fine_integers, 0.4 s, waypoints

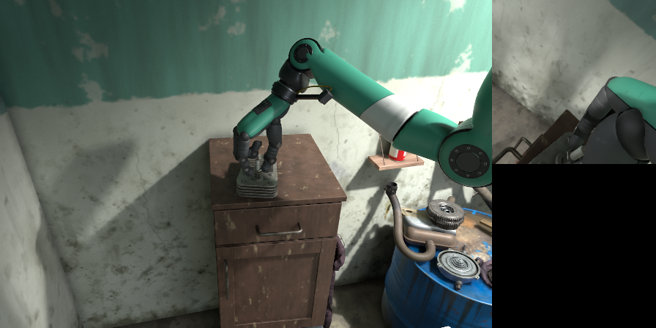R 406 343 858, 1 0 -100, -10 99 -1, 8, tips 21 38 153, 23 78 155, 9 55 93. Camera -306 542 1297, 84 -20 -50, -24 -97 0
40631,34263,85791,-1641,31247,-85,810,2150,3778,15333,2334,7798,15490,864,5459,9291

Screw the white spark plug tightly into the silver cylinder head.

40705,34234,85925,-7142,30559,-3,505,2156,3987,15339,2386,7471,15503,861,5464,9307
